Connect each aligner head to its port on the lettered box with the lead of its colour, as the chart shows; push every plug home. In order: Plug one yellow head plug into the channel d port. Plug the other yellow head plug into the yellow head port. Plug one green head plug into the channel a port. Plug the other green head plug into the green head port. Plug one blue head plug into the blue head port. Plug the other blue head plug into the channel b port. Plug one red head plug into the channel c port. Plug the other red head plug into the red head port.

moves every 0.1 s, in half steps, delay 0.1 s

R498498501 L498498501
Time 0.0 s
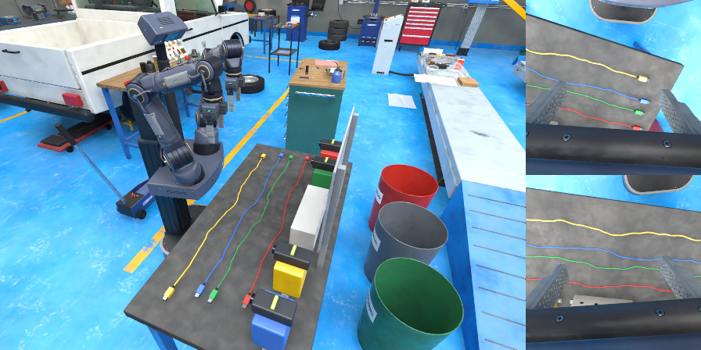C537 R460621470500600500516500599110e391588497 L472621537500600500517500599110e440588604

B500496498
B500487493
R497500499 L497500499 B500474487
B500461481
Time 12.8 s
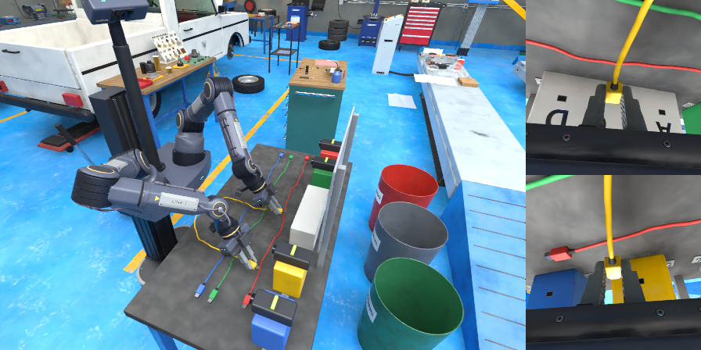C537 R496693381548584474548500588017e400609379 L518692435555582486525499597017e461592498

R533512519500478500500 L492514430499522498500
R523510512500486500500 L496512453499514498500
R514504507 L499506477500508500500
hold
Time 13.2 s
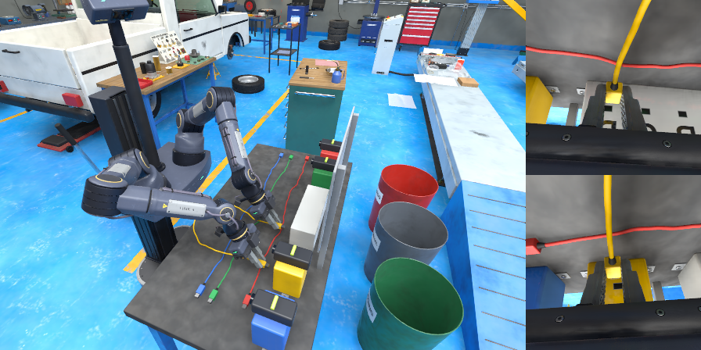C537 R502695384550584480537500593017e403613378 L517694424554582479536500593017e462597494

hold
hold
L498498501
hold
R506498500 L504498499
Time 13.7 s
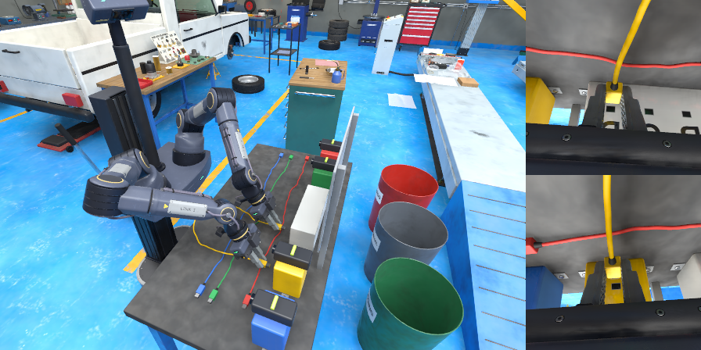C537 R502695384550584480537500593017e403613378 L517694424553582479537499593017e463598493

R516496497 L517498496497500500500
R520496493 L523500493
R520496493 L522500494
R515498495 L517498496
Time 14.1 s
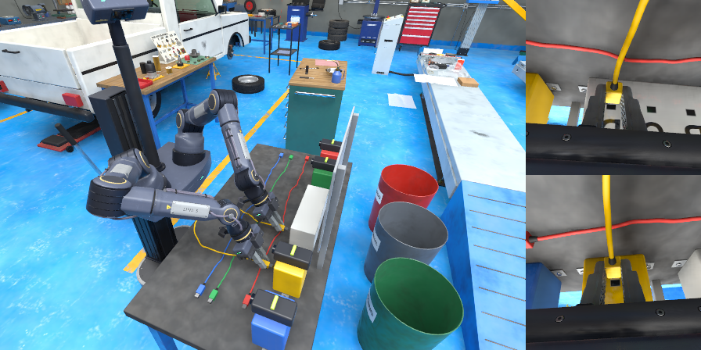C537 R505695382550584480537500593017e405614378 L520695422553582479537500593017e465600493

R511498498 L513496497
R510498499 L509498498
R509498498 L509498498
R510498496 L510498496
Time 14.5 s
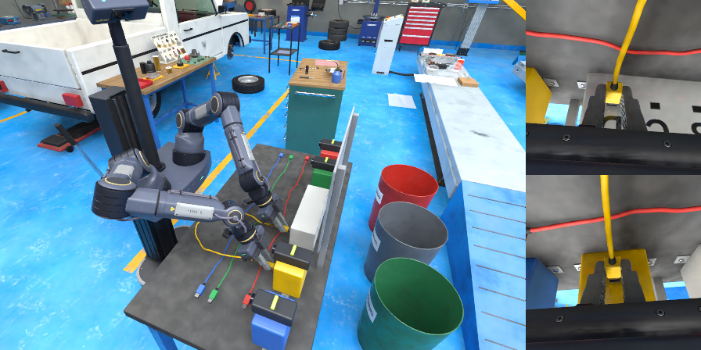C537 R508695381550584480537500593017e408616378 L524695421553582479537500593017e467602493

R515498495 L513498497
R517500496 L515498495
R517500496 L517498496
R519500494 L516498494
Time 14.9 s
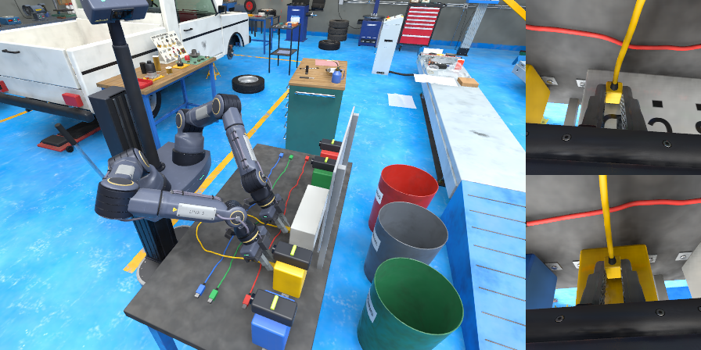C537 R510695381550584480537500593017e409617378 L525695420553582479537500593017e468604493

R519502494 L519498494
R515500495 L519498494
hold
hold
